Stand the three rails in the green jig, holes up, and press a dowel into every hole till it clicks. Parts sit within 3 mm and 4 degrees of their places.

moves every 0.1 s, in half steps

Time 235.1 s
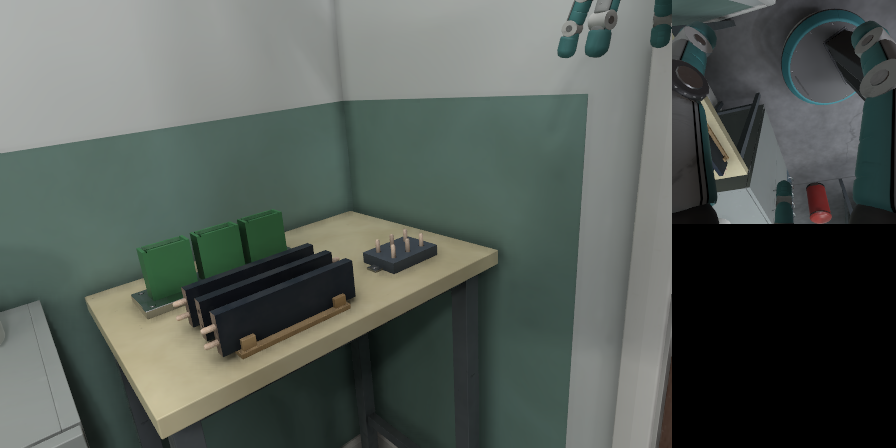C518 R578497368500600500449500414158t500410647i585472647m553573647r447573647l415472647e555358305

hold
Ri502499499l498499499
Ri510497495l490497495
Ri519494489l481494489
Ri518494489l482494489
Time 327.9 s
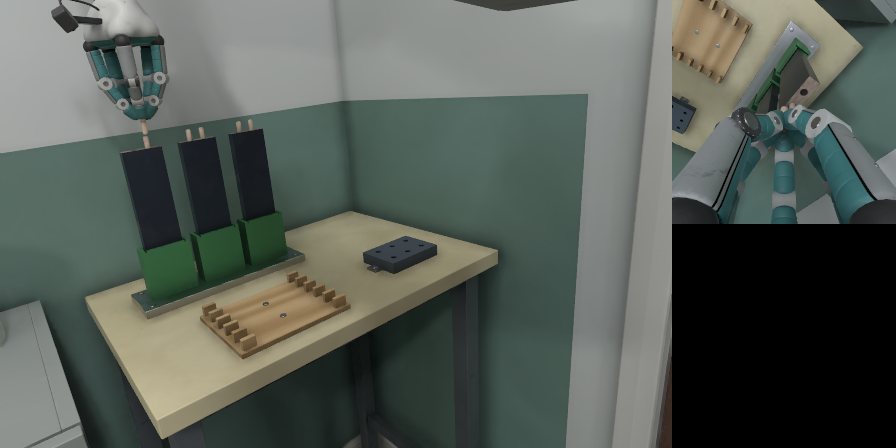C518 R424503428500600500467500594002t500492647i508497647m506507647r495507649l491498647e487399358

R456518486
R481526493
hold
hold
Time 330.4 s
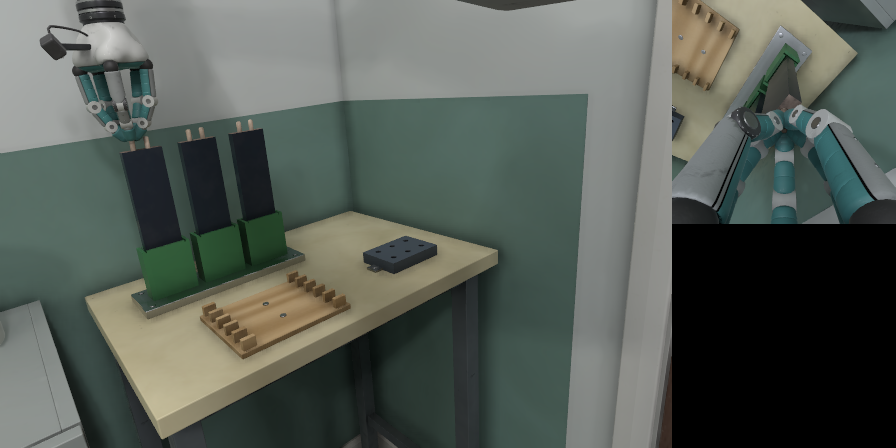C518 R421511428500600500467500594001t500491647i509498647m506507647r495507649l491498647e483406359

R504526497t501535469i454515445m473462445r530457441l544514447
R504532497t501536467i454515442m472462442r531457437l545514444
R504536495t501536467
R504542495t500537465m472463445l545512445
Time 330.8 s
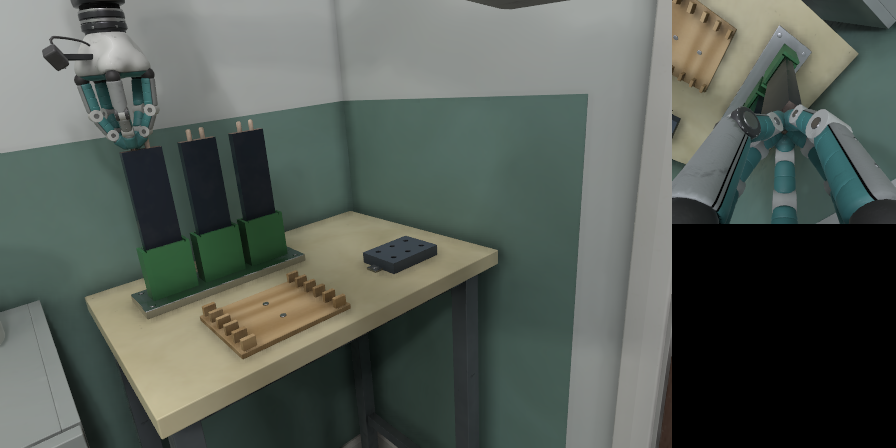C518 R420514428499600501467499594000t500492646i508498646m505506646r496507649l492499646e483408360

R506542496i454515443
R507544494
hold
hold
hold
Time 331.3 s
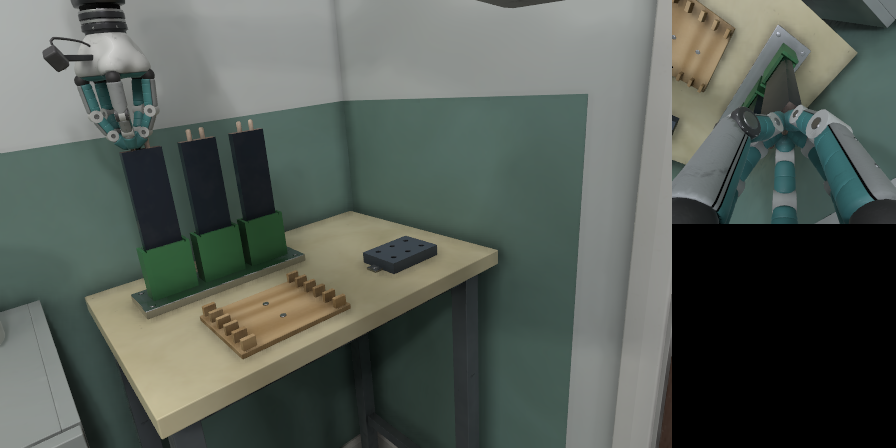C518 R420514428499600502467498594000t500493646i508498646m505507646r496507649l492498646e482408360

R506528496t500521485i470509476m482476477r520472474l528509477
R505516498t500501500i499500500m499500500r501500500l501500500
R503506499t500499500i501500500m500500499r500500499l499500500
R503494499m500500499r500500498
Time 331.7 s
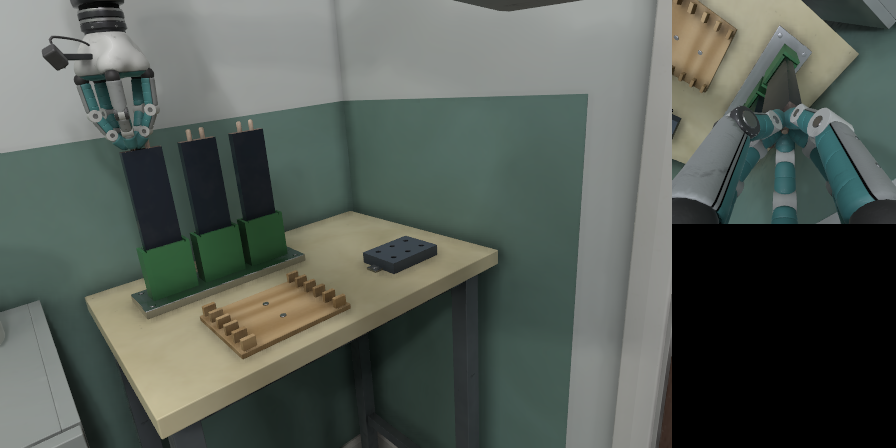C518 R420513428500600501467499594005t500490647i510497648m507509647r495509650l490498647e483408360

R504470500t500500499i500500499r500500498
R507442494t500500499m500500499l500500499
R520428476500500500500t500496499i503499499m502503499r498503498l497498499
R535434454t500490500i508497499m504507500r494507498l492497499
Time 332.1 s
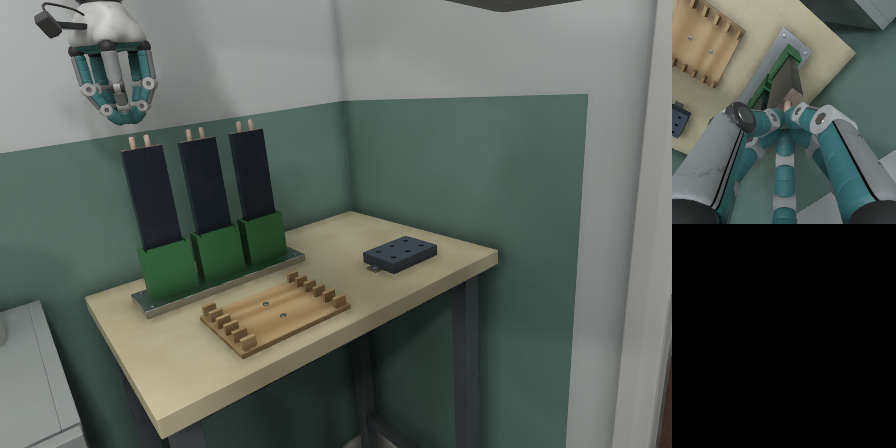C518 R423503425500600500467500594009t500488646i512497647m508510646r493511647l489497646e485401357

R547448438500500500500t500488500i511496499m506509500r492509498l489496500
R552460432502500501500t500488501i511496501m506510501r492509500l488496501
R547474438t500489501i511496501m507509501r493509501l489496501
R536484451502500501500t500489501i511496501m507509501r493509501l489496501
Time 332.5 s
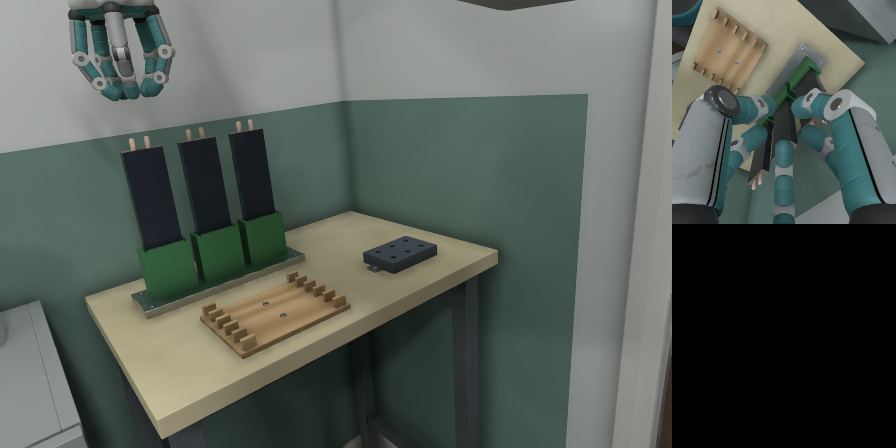C518 R433495412499600502467498594037t500472647i525492647m515521647r485521647l476492646e493384347

R519494474t500489500i511496500m507510500r493509500l489496500
R507498490i509497500r495507500l491497500
hold
hold
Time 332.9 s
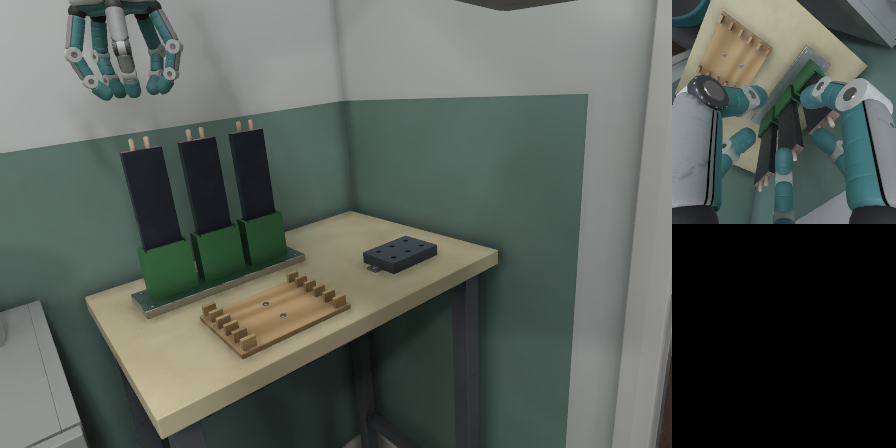C518 R434495410499600502467498594056t500463647i535489647m521529647r479529647l466489647e495381345

hold
hold
hold
hold
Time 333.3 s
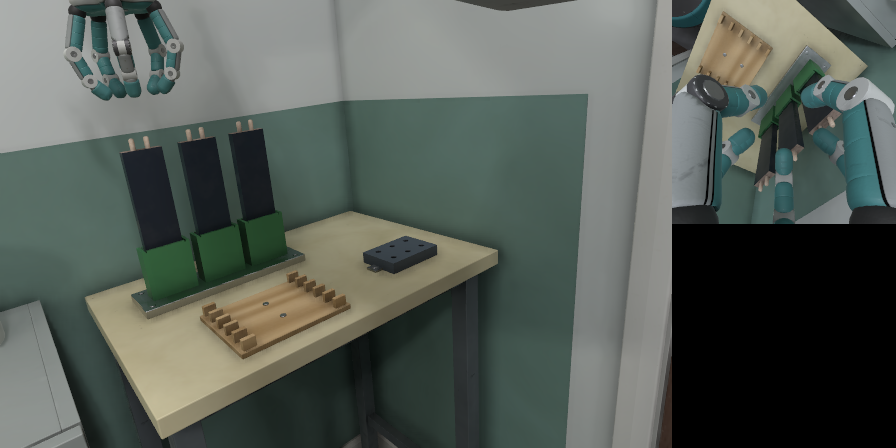C518 R434495410499600502467498594057t500463647i535489647m521530647r479530647l465489647e495381345

hold
hold
R503498499
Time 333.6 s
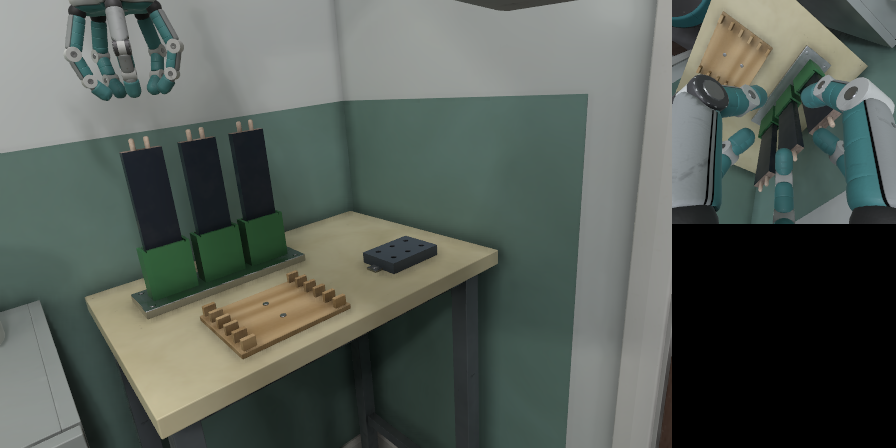C518 R434495410499600502467498594057t500463647i535489647m521530647r479530647l465489647e495381345

done
